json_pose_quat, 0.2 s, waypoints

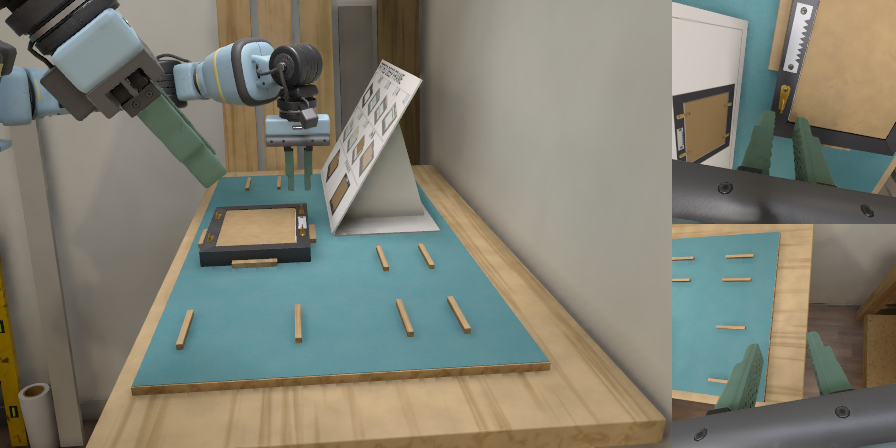R 508 -269 278, 54 20 -82, 27 -96 -5, 42. L 585 309 90, -1 1 -100, -100 2 1, 19. Base. Camera 581 -718 384, 6 94 -34, 100 -7 -2
{"right": {"position": [0.508, -0.269, 0.278], "rotation": [0.067, -0.945, -0.122, -0.296], "gripper": 0.042}, "left": {"position": [0.585, 0.309, 0.090], "rotation": [0.002, 0.701, -0.713, -0.008], "gripper": 0.019}, "base": [0.000, 0.000, 0.000]}

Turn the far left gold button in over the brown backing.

{"right": {"position": [0.508, -0.269, 0.279], "rotation": [0.074, -0.944, -0.126, -0.295]}, "left": {"position": [0.586, 0.308, 0.062], "rotation": [0.002, 0.701, -0.713, -0.007]}, "base": [0.001, 0.000, 0.000]}
